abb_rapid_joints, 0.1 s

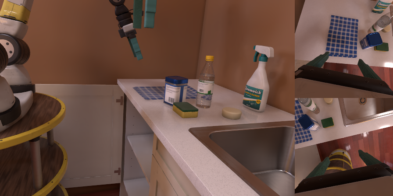R joints 2 7 -1 88 -9 85 -2, 516 -240 1220, 0 0 -100, 0 -100 0, 110. L joints -6 10 -1 110 -13 38 5, 609 143 1096, 39 -4 -92, -12 -99 0, 110. Camera 343 -854 1191, 30 91 -28, 95 -29 6
T_ROB_R: MoveAbsJ [2.2,6.6,-0.8,88.0,-9.1,85.0,-2.2], vmax, fine, tool0;
T_ROB_R: g_MoveTo 110.0;
T_ROB_L: MoveAbsJ [-6.0,9.8,-0.9,110.2,-12.6,38.1,4.8], vmax, fine, tool0;
T_ROB_L: g_MoveTo 110.0;

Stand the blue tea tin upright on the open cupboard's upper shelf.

T_ROB_L: MoveAbsJ [-2.8,12.9,1.0,113.2,-9.8,24.9,-2.7], vmax, fine, tool0;
